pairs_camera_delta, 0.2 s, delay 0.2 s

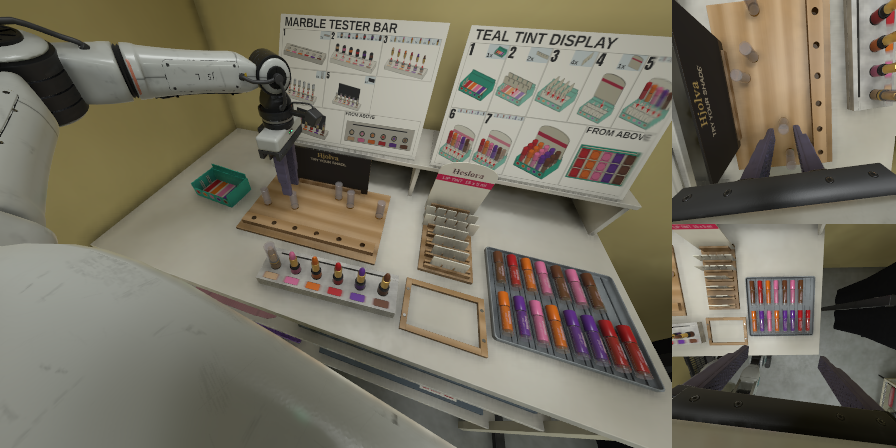R 438 68 211, 0 65 76, 88 36 -31, 128. L -120 -102 608, 0 65 76, -26 73 -63, 34. Base. Head 28 49. Camera 1335, 0 -65 -76

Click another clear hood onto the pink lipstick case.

R: position x=+0 y=+0 z=+0 | L: position x=+1 y=+23 z=+28 | base forward=+0 left=+0 turn_left=+0.0
